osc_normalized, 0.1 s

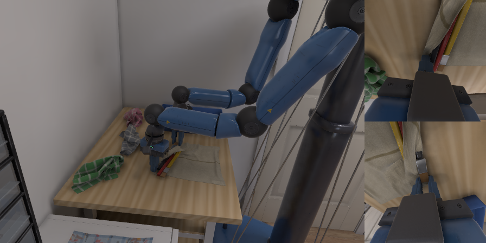R 462 -103 24, 1 0 -100, 94 -34 1, 19. L 547 81 14, 0 0 -100, -93 38 0, 0. Base. Camera 480 828 583, -3 -90 -44, -100 0 6

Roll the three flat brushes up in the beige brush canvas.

[-0.011, -0.031, 0.002, 0.000, 0.000, 0.000, 0.67, 0.000, 0.000, 0.000, 0.000, 0.000, 0.000, 1.00, 0.000, 0.000, 0.000]
